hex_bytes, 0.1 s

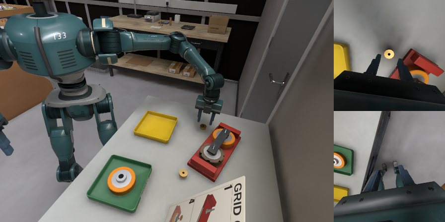R -436 376 283, -1 100 -1, -97 -1 -25, 51. L 205 526 611, 0 100 1, 94 0 -35, 46. Base. Camera 583, 3 61 79, 100 -4 0

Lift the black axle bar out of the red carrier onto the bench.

8008008008008008008A67788627147F77FD859943800800800
